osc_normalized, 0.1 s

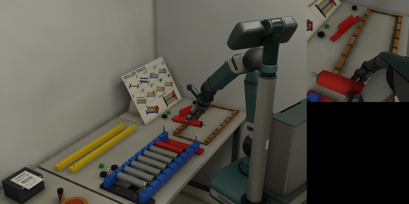R 508 -61 121, 36 52 -77, 26 -85 -45, 25, tips 15 27 124, 24 66 126, 7 67 125. Base. Camera -640 1079 955, 71 -57 -41, -63 -77 -2

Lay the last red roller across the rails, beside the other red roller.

[-0.031, 0.129, 0.009, 0.033, 0.015, 0.006, 0.78, 0.000, 0.000, 0.000, 0.000, 0.000, 0.000, 0.000, 0.000, 0.000, 0.000, 0.000, 0.000]
